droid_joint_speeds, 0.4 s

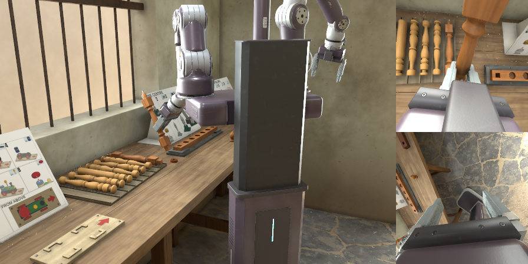R joints 75 -8 7 138 23 40 134, 175 -404 1213, 27 -1 -96, -71 -68 -19, 94. L joints -3 18 60 109 42 -46 5, 372 280 993, 46 46 -76, 68 -73 -3, 28. Torso joints 863. Base. Camera -1155 486 1378, 94 -23 -26, -25 -97 -1

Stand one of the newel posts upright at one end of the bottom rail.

[0.00, 0.00, 0.00, 0.00, 0.00, 0.00, 0.00, 0.00, -1.02, 0.69, -0.29, -0.67, 1.23, -0.52, -0.26, 1.00, 0.000, 0.000, 0.000, 0.000]
